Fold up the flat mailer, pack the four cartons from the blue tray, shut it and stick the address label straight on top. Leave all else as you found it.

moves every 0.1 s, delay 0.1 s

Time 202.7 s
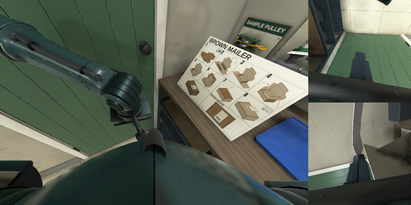C550 R629536336454505589502600495000e634530215 L484586301494597522403500475000e418509305 E500550

R500482500e500481500 L500482500e500482500
R500483500e500482500 L500482500e500482500
R500482500e500482499 L500482500e500482500
R500484500e500483500 L500484500e500483501
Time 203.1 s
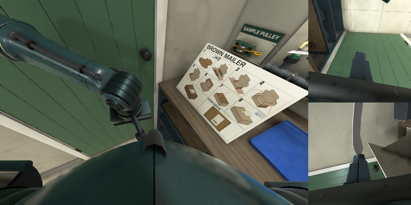C550 R629536336454505589502600495000e634530215 L484586301494597522403500475000e418509305 E500550

R500488500e500484500 L500488500e501485502
R500494500e500490500 Le501491502
hold
hold
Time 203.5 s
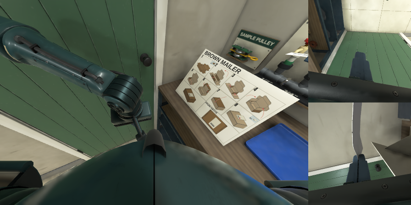C550 R629538336454505589503600495000e634531215 L484588301494597522403500475000e419510305 E500550

hold
hold
hold
R500500500 B494500496
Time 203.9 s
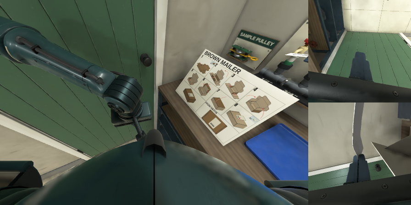C550 R629538336454505589502600495000e634531215 L484588301494597522403500475000e419510305 E500550

B483499488
L500499499 B468499477
B455498468
B445498462
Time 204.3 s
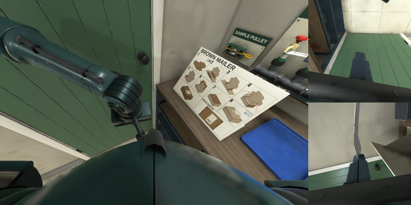C551 R629539336454506589503600495000e634530214 L484588300494597521403500475000e419510305 E500550

B439499458
B437499456
B440499457
B445499461
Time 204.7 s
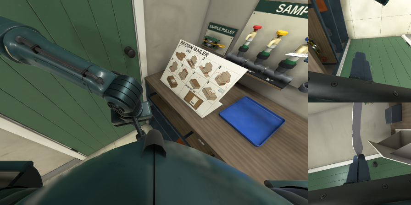C550 R629538336454505589502600495000e634531215 L484588301494597522403500474000e419510305 E500550

B454499468
B466499476
B481499486
B493499493
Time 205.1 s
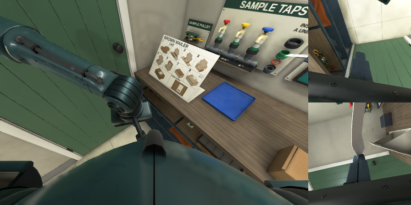C550 R629538336454505589502600496000e634531215 L484588301494597522403500474000e419510306 E500550

B499497492
B498493483
B495488471
B491484459
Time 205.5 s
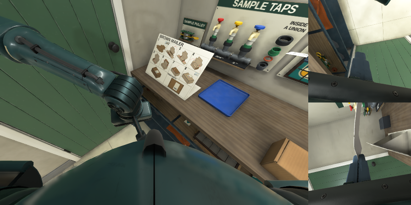C551 R629538336454506589503600495000e635531214 L484588301494597522403500475000e419510305 E500550

B489480449
B487477441
B486474434
B484472428
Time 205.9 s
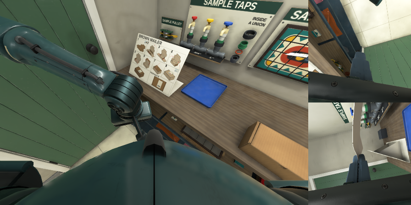C550 R629538336454505589503600495000e634531214 L484588301494597522403500475000e419510305 E500550

B483471424
B483470421
B483469419
B483469419
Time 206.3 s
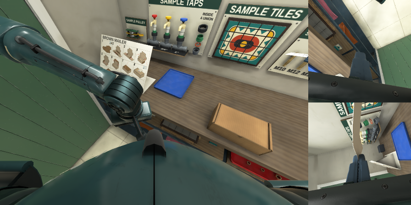C550 R629538336454505589502600495000e634531215 L484588301494597522403500474000e419510305 E500550

B483469421
B483470424
B484472429
B486475435
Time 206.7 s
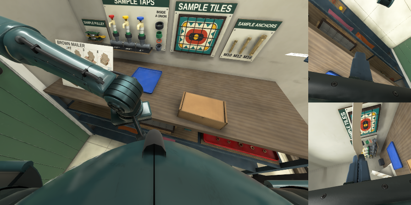C550 R629538336454505589502600495000e634531214 L484588301494597522403500474000e419510305 E500550

B488478443
B490482452
B493485461
B495489471
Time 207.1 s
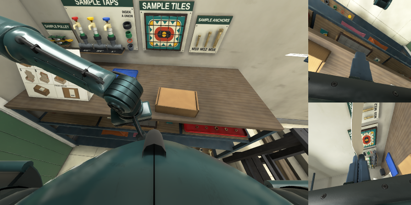C550 R629538336454505589502600495000e634531215 L484588301494597522403500474000e418510305 E500550

B497493482
hold
hold
hold
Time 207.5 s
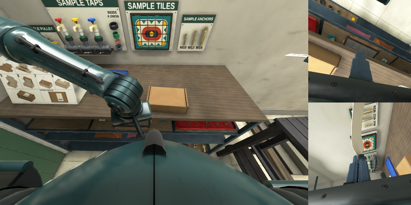C550 R629538336454505589502600495000e634531215 L484588301494597522403500474000e418510305 E500550

hold
hold
R487505503499496501500 L504501513506508502510
R472510506498492502500 L507501526512517505509
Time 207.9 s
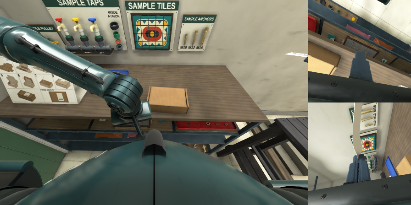C550 R629538336454505589502600495000e634531215 L484588301494597522403500475000e419510305 E500550

R459516509497488504500 L510501532515522507500
R451518509497486505500 L511500533516523507503
R446520510497485505500 L511499533516523508500
R445520511497484504500 L512497532516523509504e515491501
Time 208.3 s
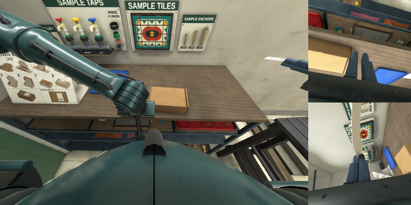C550 R613544339440506580498600492000e636531221 L488588313495591542400493502011e424509307 E500550

R445520511497483504500 L513496531517523509500e516490500
R445520510497483505500 L513495529517523510504
R445520510496484505500 L513494526516522511500
R445520510496484505500 L514492524516521512503
